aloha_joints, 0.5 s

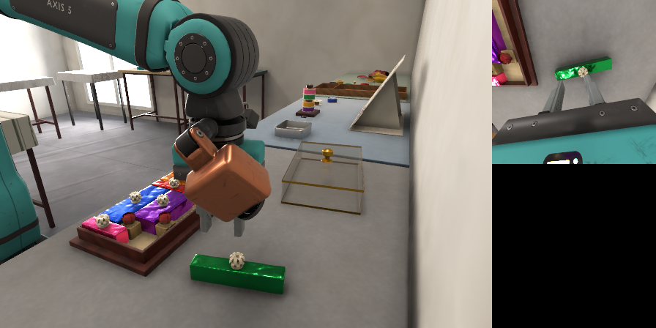R joints -8 -5 112 0 73 81, 590 75 897, 0 0 -100, 96 29 0, 38. Camera 807 -220 1137, -47 79 -38, 86 51 -1
[-0.143, -0.086, 1.948, -0.003, 1.279, 1.422, 0.35]

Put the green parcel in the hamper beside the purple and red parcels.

[-0.144, -0.043, 1.950, -0.002, 1.228, 1.407, 0.35]
